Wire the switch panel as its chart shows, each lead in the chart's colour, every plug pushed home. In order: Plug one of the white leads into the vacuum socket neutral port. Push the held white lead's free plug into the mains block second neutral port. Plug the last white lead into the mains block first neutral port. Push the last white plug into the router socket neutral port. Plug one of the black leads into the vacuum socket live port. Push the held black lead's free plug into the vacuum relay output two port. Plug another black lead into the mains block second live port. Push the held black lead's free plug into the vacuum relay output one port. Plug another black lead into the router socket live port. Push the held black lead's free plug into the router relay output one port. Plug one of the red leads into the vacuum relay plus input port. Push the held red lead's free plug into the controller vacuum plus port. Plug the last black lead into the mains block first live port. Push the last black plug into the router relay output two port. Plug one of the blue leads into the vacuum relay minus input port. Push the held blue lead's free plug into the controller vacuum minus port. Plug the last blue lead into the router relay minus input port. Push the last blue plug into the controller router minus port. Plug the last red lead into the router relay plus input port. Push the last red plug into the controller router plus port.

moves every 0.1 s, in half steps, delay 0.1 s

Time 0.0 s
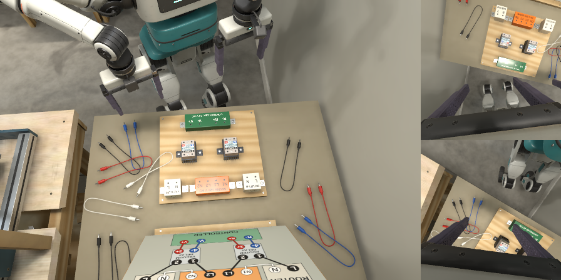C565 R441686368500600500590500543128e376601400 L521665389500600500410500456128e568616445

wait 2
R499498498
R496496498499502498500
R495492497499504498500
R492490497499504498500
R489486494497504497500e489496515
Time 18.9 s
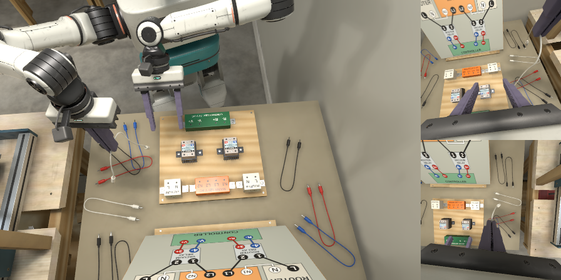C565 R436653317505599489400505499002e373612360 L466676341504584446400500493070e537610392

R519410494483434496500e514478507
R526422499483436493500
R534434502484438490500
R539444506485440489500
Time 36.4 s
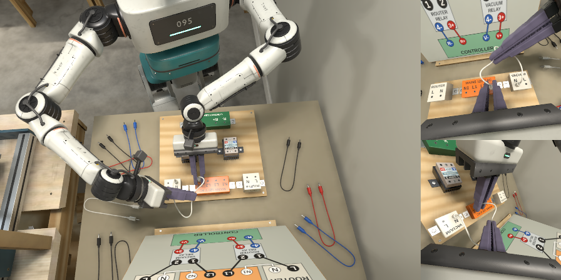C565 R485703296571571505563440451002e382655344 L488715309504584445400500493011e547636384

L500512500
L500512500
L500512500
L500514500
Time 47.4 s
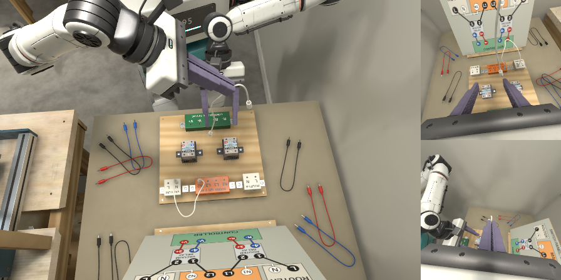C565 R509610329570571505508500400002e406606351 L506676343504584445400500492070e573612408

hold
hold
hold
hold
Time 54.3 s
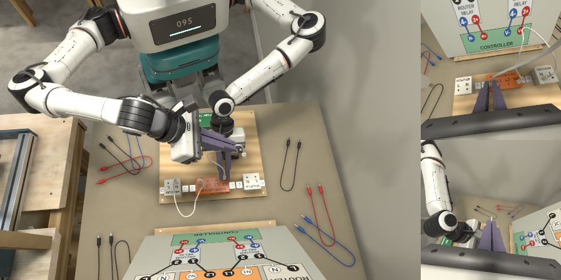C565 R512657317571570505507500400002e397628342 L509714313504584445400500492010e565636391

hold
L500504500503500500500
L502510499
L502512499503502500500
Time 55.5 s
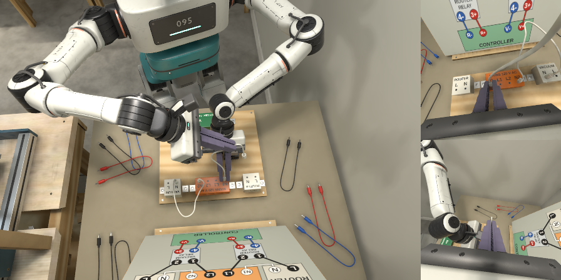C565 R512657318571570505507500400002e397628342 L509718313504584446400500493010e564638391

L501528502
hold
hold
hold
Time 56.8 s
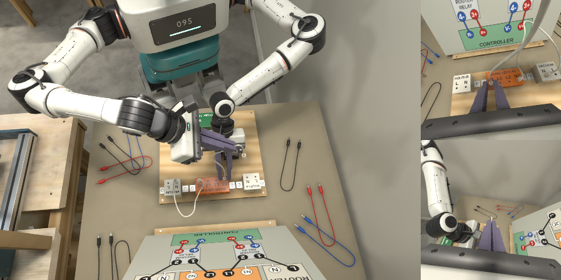C565 R512657317571570505507500400002e397628342 L509717315504584445400500493018e565638391

R502502511 L506440540
R503504519 L512424550
R503504524e495490504 L517412559
R504504529 L521406564
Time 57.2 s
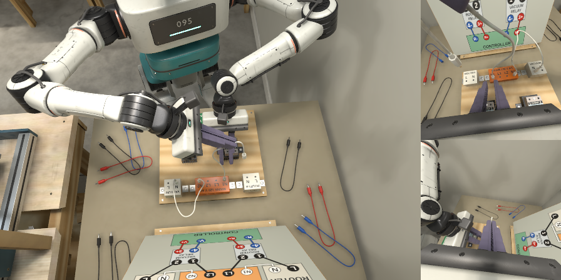C565 R513658320571570505507500400002e397628342 L511702325504583445400500493018e570629397

R505504527 L522406565503500500540
R504506526498498501500 L531414563503500500540
R503504521 L537426558502500499540
R503504519 L535444546502500499535e530474553
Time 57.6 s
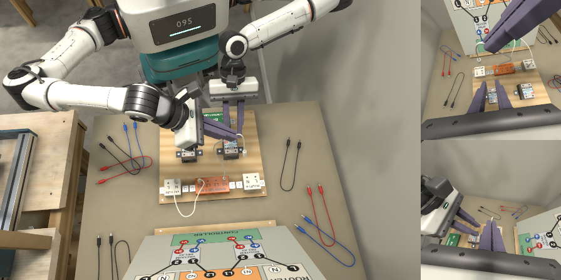C565 R514659326571571505507499400002e395627343 L516682339504584445400500493035e579619409

R503502513 L528464532e521482540
L516484515
L505496503
R500502500
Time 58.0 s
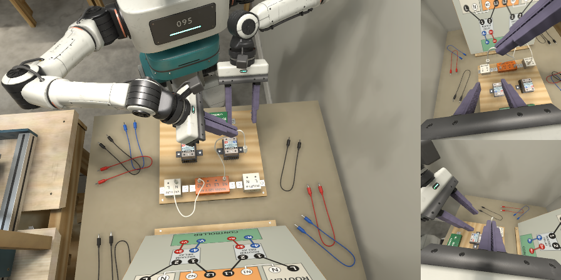C565 R514659328570571505508499400002e395626343 L521676345504584446400500493060e584615418

hold
hold
hold
hold
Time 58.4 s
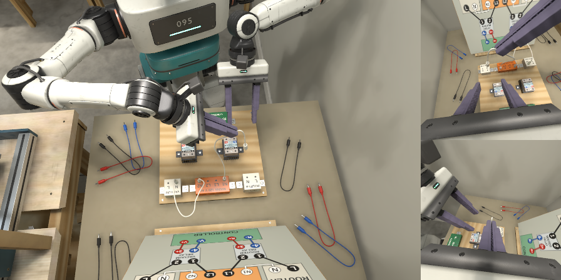C565 R514659328570571505508500400002e395626343 L521676345504584446400500493060e584615418

hold
hold
hold
hold
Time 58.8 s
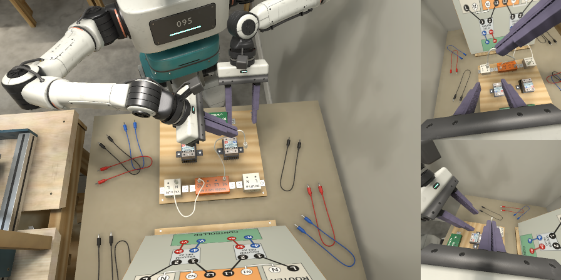C565 R514659328570571505508500400002e395626343 L521676344504584446400500493060e584615418

hold
hold
hold
L504504483500506494474
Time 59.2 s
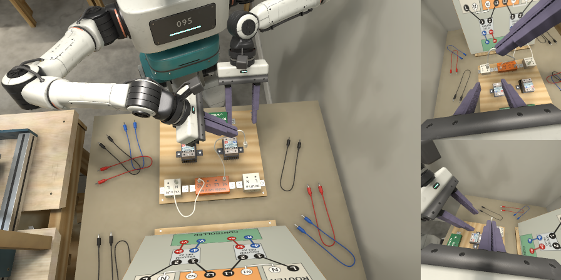C565 R514659328571571505508500400002e395626343 L521676344504584446400500493060e584615418

L510508465501514489500
L509512452501518483500
L509512447501520483500
L505510451499516487500
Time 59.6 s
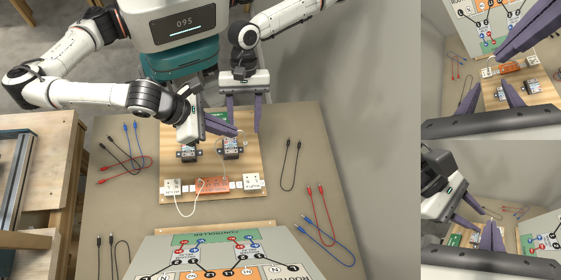C565 R514659328570571505508500400002e395626343 L523677337506584446401510504054e582616415

L503508458499508493485
L501504465
L498504470499502498500
L498502483
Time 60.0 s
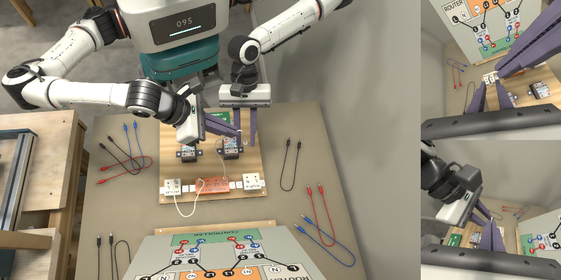C565 R514659328570571505508500400002e395626343 L524679328507584446402514509028e579618410

hold
L500498500
L500498500500500500472
hold
L500500500
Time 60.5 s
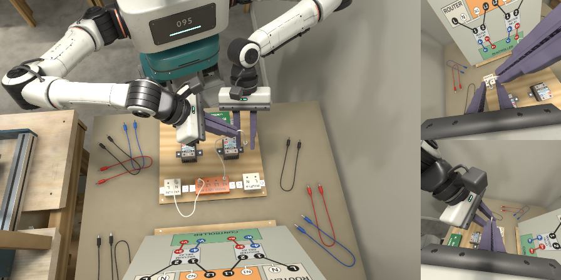C565 R514659328571571505508500400002e395626343 L523679326507584446402515510028e578618408

hold
hold
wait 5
R505510485492492499500 L504506489498496504500
R514522467483482499500 L507514478498492507500
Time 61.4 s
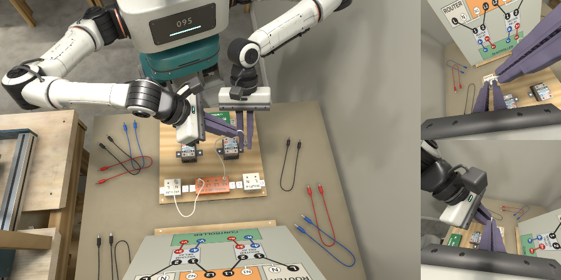C565 R514659328571571505508499400002e396627343 L523679326507584446402515510011e578619408

R521534450477476498500 L512522465496488511500
R523544441472472498500 L514528458495486512500
R524554439466468498500 L514536458495486512500
R525564441463466497500 L513546463496486514500e499526487
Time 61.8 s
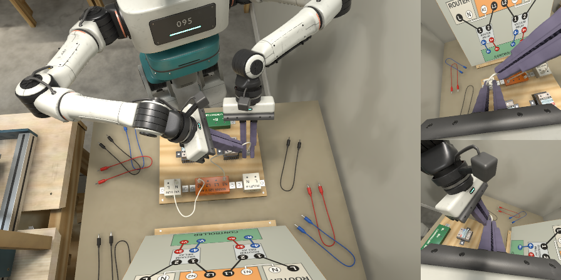C565 R518666319570571506525483405002e401632340 L526684319506583445400508501011e578623406

R522572446463466497500 L511552470496490511500
R517576456463466497500 L507556481497494505500
R514578467465466496500 L502560490497496503500
R510578475466468498500 L500560497
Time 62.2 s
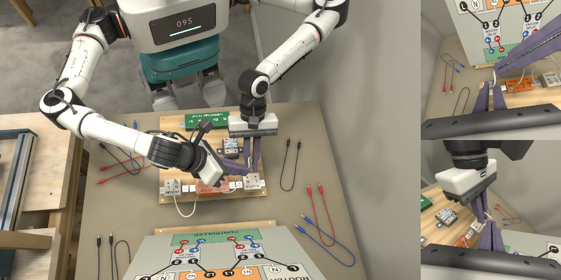C565 R523683307571571506550456425002e410645337 L528696313504582443400500493011e578631403

R507570481469472498500 L500554500
R508558485475476498500 L498544501
R505542490483484499500 L498534501
R502530493490490501500 L500526500
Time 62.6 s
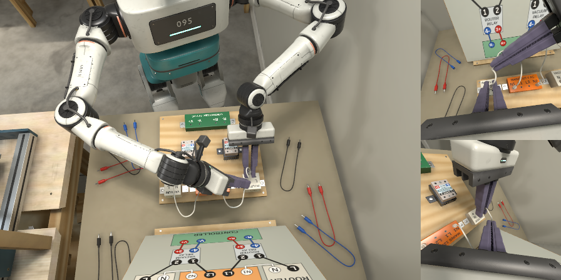C565 R525697303571570505561443445002e412652337 L528706312504582442400500493011e579635402

R500522497 L500520500
R500518500 L500518500
R500512500
hold
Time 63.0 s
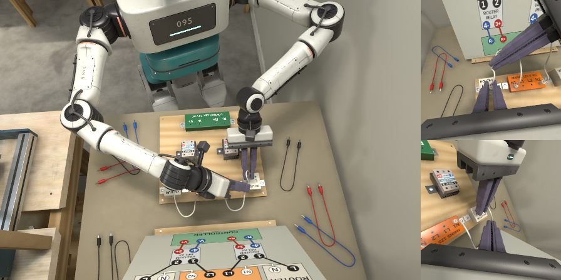C565 R525702302570571505563441451002e413655337 L528712312504582443400500493011e578638401

L500500500
hold
hold
L501502502503500500500
L501506502506500500500
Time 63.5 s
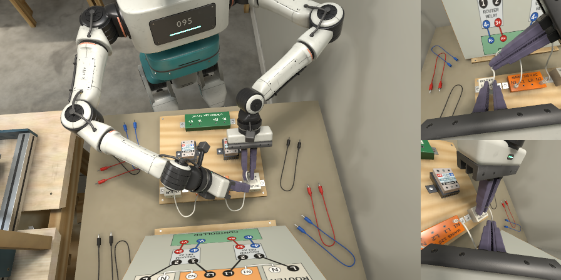C565 R525703302570571505563441450002e414655337 L528712313504582443400500493011e578638401

L502508499
L500510500
L500512500
L500512500
